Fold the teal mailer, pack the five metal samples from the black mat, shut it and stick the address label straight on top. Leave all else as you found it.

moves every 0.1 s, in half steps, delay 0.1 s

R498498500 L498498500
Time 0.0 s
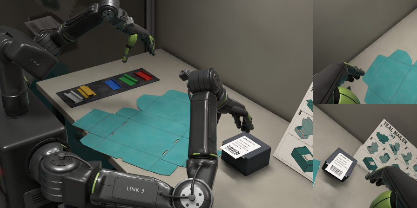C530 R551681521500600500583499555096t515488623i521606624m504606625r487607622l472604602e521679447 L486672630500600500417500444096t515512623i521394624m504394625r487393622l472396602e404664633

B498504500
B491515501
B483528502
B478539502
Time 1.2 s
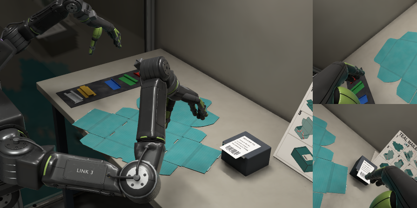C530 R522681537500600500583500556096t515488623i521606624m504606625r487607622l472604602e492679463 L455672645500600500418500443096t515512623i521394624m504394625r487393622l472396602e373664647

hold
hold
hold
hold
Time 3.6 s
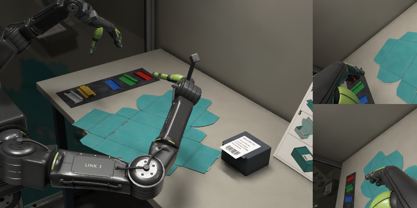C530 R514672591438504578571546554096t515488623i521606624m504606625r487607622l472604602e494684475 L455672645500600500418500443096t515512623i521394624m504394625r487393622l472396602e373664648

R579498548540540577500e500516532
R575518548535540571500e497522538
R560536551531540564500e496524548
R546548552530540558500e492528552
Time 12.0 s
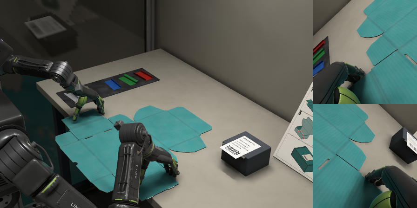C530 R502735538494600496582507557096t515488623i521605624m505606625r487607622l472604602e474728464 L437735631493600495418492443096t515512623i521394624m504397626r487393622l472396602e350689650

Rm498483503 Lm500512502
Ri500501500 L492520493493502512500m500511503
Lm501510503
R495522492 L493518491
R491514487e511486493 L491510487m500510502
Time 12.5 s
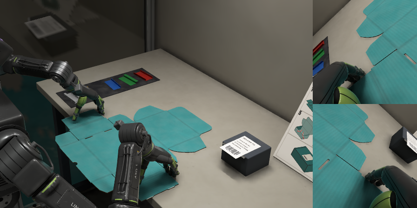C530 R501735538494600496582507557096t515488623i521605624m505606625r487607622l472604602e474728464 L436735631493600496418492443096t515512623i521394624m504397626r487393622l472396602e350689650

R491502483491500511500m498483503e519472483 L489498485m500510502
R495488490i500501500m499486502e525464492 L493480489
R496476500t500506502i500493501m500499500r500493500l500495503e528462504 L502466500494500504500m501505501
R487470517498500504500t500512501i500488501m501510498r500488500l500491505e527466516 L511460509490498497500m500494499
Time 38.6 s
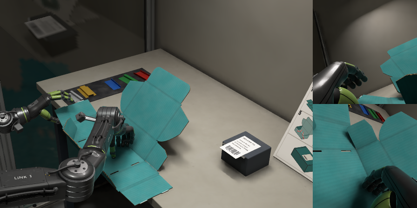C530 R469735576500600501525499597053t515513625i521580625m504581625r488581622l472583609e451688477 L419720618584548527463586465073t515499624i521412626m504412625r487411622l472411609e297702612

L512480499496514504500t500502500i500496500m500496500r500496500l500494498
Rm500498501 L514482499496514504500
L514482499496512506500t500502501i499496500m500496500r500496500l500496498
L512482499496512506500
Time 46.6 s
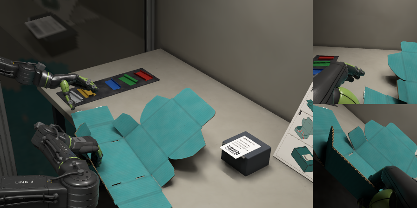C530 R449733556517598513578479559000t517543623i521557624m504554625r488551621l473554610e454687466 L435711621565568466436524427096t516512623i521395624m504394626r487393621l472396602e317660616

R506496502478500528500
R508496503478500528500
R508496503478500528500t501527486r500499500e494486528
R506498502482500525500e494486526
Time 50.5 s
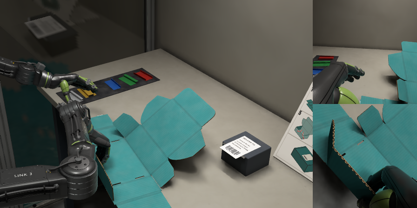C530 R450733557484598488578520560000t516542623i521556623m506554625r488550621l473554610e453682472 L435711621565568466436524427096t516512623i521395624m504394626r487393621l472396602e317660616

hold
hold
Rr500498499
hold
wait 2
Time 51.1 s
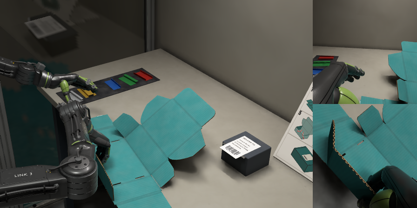C530 R450733557484598488578520559000t516542624i521556623m504553625r488549620l473554610e453682472 L435711621565568466436524427096t516512623i521395624m504394626r487393621l472396602e317660616

hold
hold
hold
hold
hold
hold
hold
hold
Rt499526487i499488495
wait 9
R496498496507500492500t499515494i499493498m500493497 L491504483514500497500t499484502i500510501m500511500r500511500l500508504
R494498494513500483500t500501500i500499500m500499500r500499500 L484510471528502496500t499483502i500512501m500512500r500513500l500509505
R493498491516500479500t500498500i500502500m500502500r500502500l500502500 L480510466534502495500t500485501i500513500m500511500r500512500l500510505
R492498493515500481500t500497500i501504500m500504500r500504500l500505500 L481510464536502495500t500490500i500511500m500511500r500512500l500511503
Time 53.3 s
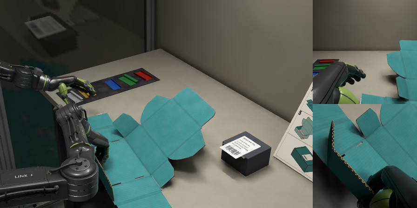C530 R450733557490599493579512560000t516541624i521556624m504553626r488549620l473554610e454682470 L433712618566570472436532430082t515500625i521404626m504403626r487403621l472404606e314664617

R494498494515500481500t499490500i500511501m500511500r500516501l500514500 L480512466534502495500t500490500i500512500m500512500r500513500l500511502
R494498494516500479500t499486500i500514502m500512500r500513501 L482512467534502495500t500495500i500505500m500512500r500511500l500504500
R492500493516500479500t499490500i500508501r500511501l500509500 L482512467534502495500t500497500i500504500m500505500r500505500
R492500493515500481500i500500501r500505500 L483512465532502494500t500498500i500503500m500504500r500502500l500502499e496516502
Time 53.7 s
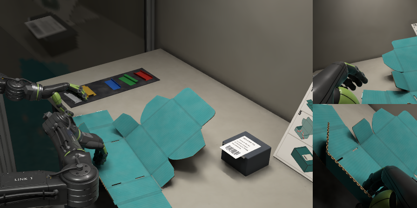C530 R449733557508599506579490560023t515529624i521569625m504565626r487563621l473567610e455685466 L429715611569572494437555445056t515488625i521417625m504418626r487419621l473416609e310673618

R492498493515500481500i500496500r500503500 L483512465534502495500t500502500i501500500m500501500l500503500e500512502
R492498493516500479500 L483514465534502495500t500495499i500503499m500503499
R494500494516500479500i500499500 L482514467534502497500t500498500i500502500m500501500
R495502492515502481500 L482516471532502494500t500494500i500504500m500502500
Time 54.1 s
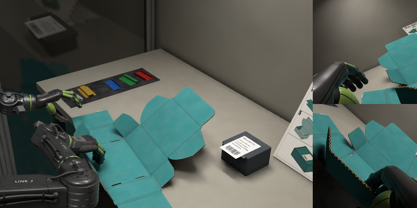C530 R448733556521596516577473558025t515526624i521567625m504567626r487567621l473569610e455687465 L425718606572569509439568459052t515487625i521419625m504420625r487420621l473418609e310676618

R504498478511506485500e501508490 L489528483521498488500t500501500i500500501m500499500
R513500463507510490500e504504478 L494542496509492481500i500499500
R517500455505512492500e504502474 L498546502506490478500m500499500
R515500455505514492500 L498546504506490476500e532548494
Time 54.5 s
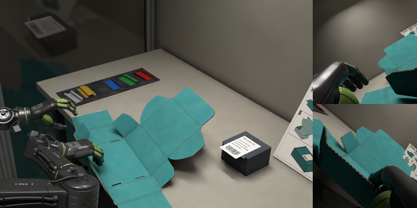C530 R449733552533591523575460552025t515526624i521567626m504567626r487567621l473569610e455689462 L423724603577560522447579470049t515485624i521421626m504421625r487420621l472418609e312683618

R517498455505514492500 L496546504506490476500
R515502457505512492500t500505500i500494500m500495500r500495500l500494500 L496544502506490478500
R510500475504508494500 L498526500
R503500490t500505500i500494500m500494500r500495500l500494500 L500506498500498496500
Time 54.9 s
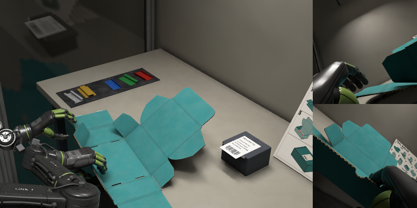C530 R454733542541588523577453542020t515529624i521564626m504565626r487564621l473566610e455691456 L423735604584544531464589470051t515486624i521421625m504420625r487420621l472418609e319695616

R498500498500500498500t500504500i500494500m500494500r500495500l500494500
Rt500504500i500494500m500494500r500495500l500494500 L498498500
R498500498500500498500t500504500i500497500m500494500r500495500l500494499
R500500498t500504500i499500499m500494499r500495500l500494499
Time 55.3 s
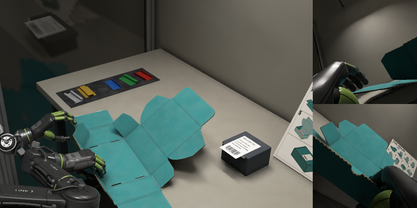C530 R454733542542587523577452542009t515534624i522558626m504558626r487559621l473559610e455691456 L423735605584543531465589470051t515486624i521421625m504420625r487420621l472418609e319696615

Rt500504500m500494499r500495500
R498498500502500498500t500504500i500501500m500499500r500495500
R498500498t500505500m500501500
Rt501506498i500497499m500498499r500497500l500499500
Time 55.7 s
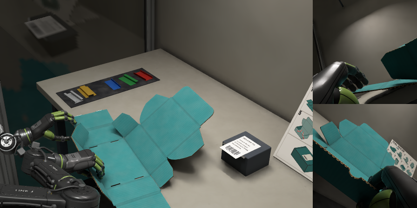C530 R454734542544587524576450541003t515538625i521558625m504554626r487552622l473553609e455692456 L423735605584544531465589470051t515486624i521421625m504420625r487420621l472418609e319696616

Rt502518492i499490496m500493496r501497499
Rt504528485i499485493m501490495r501495498
Rt504530484i499486494m501490495r501494497
Rl500499500
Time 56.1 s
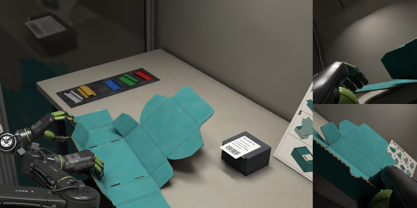C530 R454734542544587524576450542000t516541623i521554624m504553625r488552622l473552609e455692456 L423735605584544531465589470051t515486624i521421625m504420625r487420621l472418609e319696616

Rt503528485
hold
R500498500t503528486r501496498
R500496500
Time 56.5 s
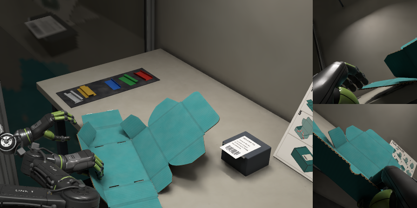C530 R454734542544587524576450542000t516542623i520555624m504552625r488549620l473551609e455692456 L423735605584544531465589470051t515486624i521421625m504420625r487420621l472418609e319696616

Ri500485493r500499500
hold
hold
L527484512502512500500
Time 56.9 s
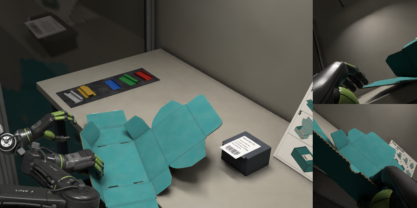C530 R454734542544587524576450541000t516542623i521555625m504552625r488549621l473551609e455692456 L423735605584544531465589470051t515486624i521421625m504420625r487420621l472418609e319696616

L554474526502524500500e514472505
L564472531500522500500e528474502
Rt501527486r501498499 L564478525500516500500e534484499
L565484521500510500500e542492495
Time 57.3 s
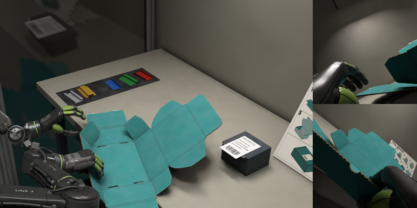C530 R454733542544587524576450541000t517542623i521555625m504552625r488549621l473551609e455692456 L432731609588543521462589475051t515486624i521421625m504420625r487420621l472418609e322692616

L557488516
L537478509
L516468503500502500500t500503500i500497500m500497500r500497500l500497500
L506470502498508502500
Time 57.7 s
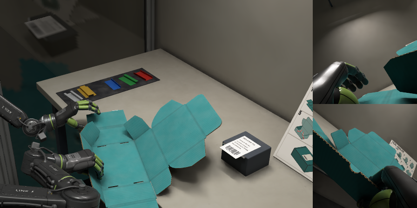C530 R454734542544587524576450541000t516542623i521555624m504552625r488549621l473551609e455692456 L445727613588544517461589477051t515486624i521421625m504420625r487420621l472418609e330689615

L506476502496516504500t500505500i500495500m500495500r500495500l500495500
L510478503494518504500t500504500i500496500
L508478501494518504500
L504484500496512504500e490504501
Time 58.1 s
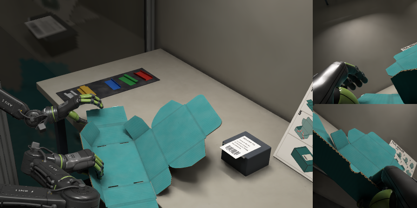C530 R454734542544587524576450541000t516542623i521555625m504552625r488549621l473551609e455692456 L447722613589546505456587479061t515491624i521415625m504415625r487415621l472412609e328686616

Le486528499
Rt500527486i499484492 L498500498e482542497
Le482546495
Le484546493
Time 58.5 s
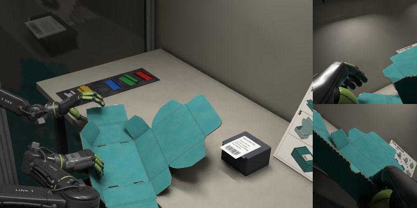C530 R454734542544587524576450541000t517542623i524555624m504552624r488549621l473551609e455692456 L447721613588547501454586479063t515492624i521415625m504415625r487414621l472412609e324693615

Le487544491
Le487544489
Le489544487
Lt501500500e491544485
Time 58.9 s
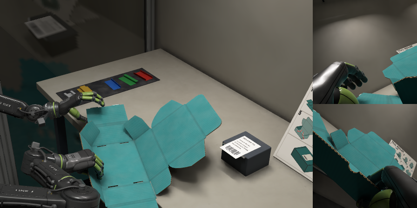C530 R454734542544587524576450541000t518541623i525555624m504551624r488549621l473551609e455692456 L447721613588547501454586479063t515492624i521415625m504415625r487414621l472412609e321703613

Le493546483
Le493546481
Le495546480
Le498546478
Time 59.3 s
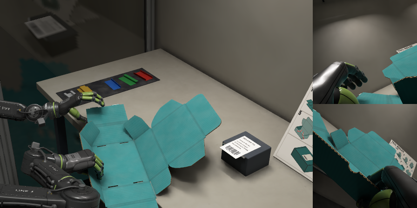C530 R454734542544587524576450541000t518541623i525555624m504551624r488549621l473551609e455692456 L447721613588547501454586480063t515492624i521415625m504415625r487414621l472412609e319710610

Lt500499500e500546474
Rt498527486i495483492r500499500 Le500544472
Le502542472
Lt500501500i500498500m500497500r500498500l500498500e504540472
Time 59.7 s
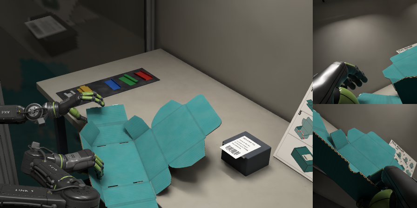C530 R454734542544587524576450541000t517541623i524555624m504551624r488549621l473551609e455692456 L447721613588547501454586480063t515492624i521415625m504415625r487414621l472412609e319722604

L504492498498506500500t500503500i500497500m500496500r500496500l501499500
L506484500494512502500t500502500i500498500m500498500r500498500l500499500
L508484501494514504500t500505500i500496500m500496500r500496500l500497499
L508478497498514504500t500503500i500498500m500498500r500498500l500497499
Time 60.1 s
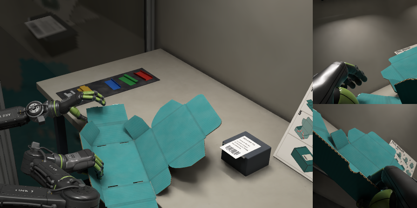C530 R454734542544587524576450541000t517541623i524555624m504551624r488549621l473551609e455692456 L448720613588548496452586480068t515495624i521412625m504412625r487411621l473411609e322730598

L508478495498514506500t500506500i500495500m500495500r500495500l500495498
Rt497527486i496482491r500498499 L508478495498514506500i500498500m500498500r500498500l500498499
L509480493498514506500t500507500i500495500m500495500r500495500l500496498
L509480493498512506500i500497500m500497500r500497500
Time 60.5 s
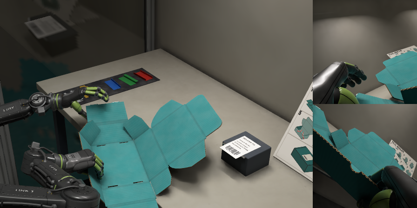C530 R454734542544587524576450541000t515542623i518555624m504552625r488549621l473551609e455692456 L450716612584552484446583484080t515502624i521408625m504407625r487407622l473408608e327727599

Rt500526487i503484493 L508480495498512506500t501504500i500495500m500495500r500495500l499494497
L509480493498514506500t501501500i500496500m500496500r500496500l499494497
L511478489494512506500t501501500i500495500m500495500r500495500l499494497
L515476487489508509500t501501500l499494497
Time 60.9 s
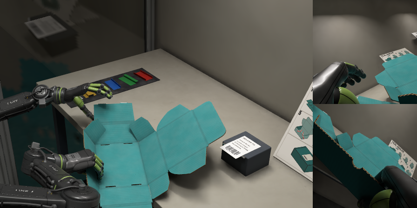C530 R454734542544587524576450541000t515542623i516555624m504552625r488548621l473551609e455692456 L452712611580555476442580488091t515508624i521402625m504402625r487402622l473406607e330723601

Rt499525487i503483492m501491495 L519474485485506513500t501503500i500496500m500495500r500495500l499494497
L519474485483504513500i500499500m500498500r500498500l499494497
L517474483483506511500t502504499i500497499m500495500r500495500l499494497
L517474483485506511500t502503499l499494497
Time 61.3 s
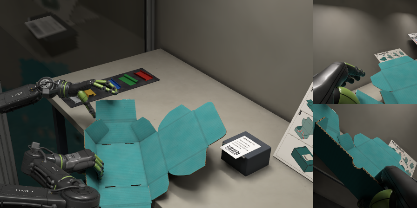C530 R454734542544587524576450541000t515542623i516555624m504552625r488548620l473551609e455692456 L456708608574558466435574483096t514511623i521397625m504397625r487397622l473402606e334716604

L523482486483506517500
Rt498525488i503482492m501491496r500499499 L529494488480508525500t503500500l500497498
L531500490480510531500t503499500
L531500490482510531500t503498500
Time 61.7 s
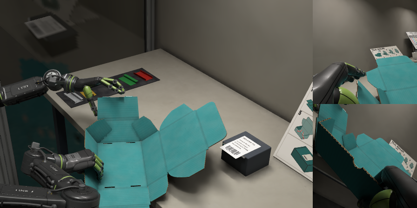C530 R454733542544587524576450541000t516542623i519555624m504551624r488547620l473551609e455692456 L460705605564561454424561477096t514515622i521397625m504394626r487393622l472397603e341709606

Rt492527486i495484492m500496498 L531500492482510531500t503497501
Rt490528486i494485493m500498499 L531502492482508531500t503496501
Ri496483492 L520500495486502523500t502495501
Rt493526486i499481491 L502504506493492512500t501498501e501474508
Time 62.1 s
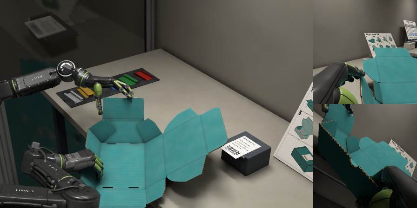C530 R454734542544587524576450541000t518541624i521555624m505549624r488546619l473551609e455692456 L467706603544566440411538477096t517513622i521396625m504393625r487393622l473399604e355698603

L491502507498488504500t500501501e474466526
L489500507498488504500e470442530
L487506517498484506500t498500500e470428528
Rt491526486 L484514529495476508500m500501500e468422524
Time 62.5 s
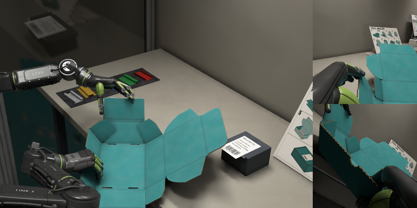C530 R454734542544587524576450541000t519541623i522556625m505549624r488546619l473551609e455692456 L466707604544566440410531468096t517513623i521396625m504393625r487393622l473399604e350685609

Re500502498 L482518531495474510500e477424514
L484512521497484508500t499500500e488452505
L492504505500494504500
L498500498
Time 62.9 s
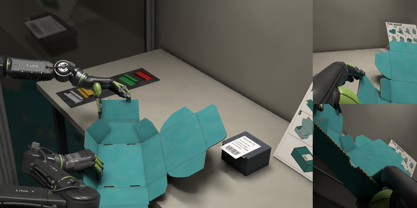C530 R454734542544587524576450541000t518541623i522555625m505550624r488546619l473551609e455692456 L464710610549567445415525454096t515512623i521396625m504394625r487393622l473399604e346675611

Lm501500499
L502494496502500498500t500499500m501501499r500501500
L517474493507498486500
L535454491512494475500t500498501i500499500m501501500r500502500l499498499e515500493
